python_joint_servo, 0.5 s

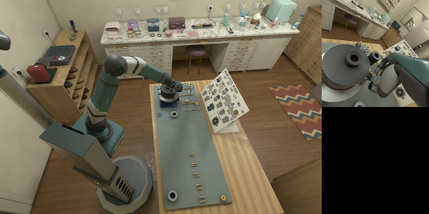R joints 31 26 108 9 0, 559 -287 1062, 0 0 -100, 86 -52 0, 4, tips 17 34 106, 18 61 108, 7 44 67. Torso joints 720. Base. Camera -245 -501 1921, 58 24 -78, 37 -93 0
arm.servo_j([0.548, 0.456, 1.889, 0.155, -0.005])
arm.gripper.move(0.004)
arm.move_thumb(0.017, 0.034, 0.106)
arm.move_index(0.018, 0.061, 0.108)
arm.move_middle(0.007, 0.044, 0.067)
torso.move(0.720)
base.move(0.000, 0.000, 0.000)

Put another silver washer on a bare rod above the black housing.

arm.servo_j([0.548, 0.465, 1.892, 0.143, -0.005])
arm.gripper.move(0.000)
arm.move_thumb(0.018, 0.036, 0.105)
arm.move_index(0.018, 0.058, 0.106)
base.move(0.000, 0.000, 0.001)
